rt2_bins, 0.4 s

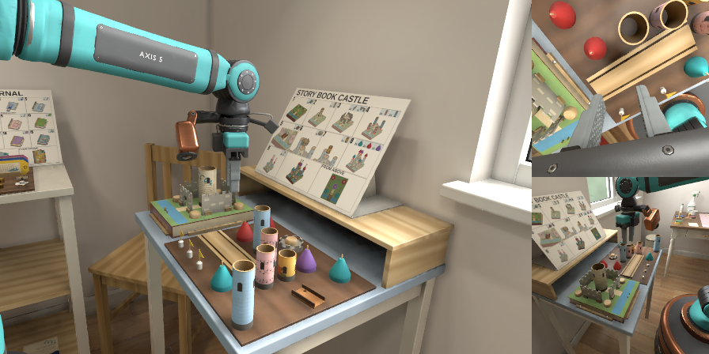R 488 200 168, 0 1 -100, -4 -100 -1, 37. Camera 334 -547 415, 28 91 -29, 96 -28 4

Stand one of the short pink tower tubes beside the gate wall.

0 143 54 125 129 127 89 139
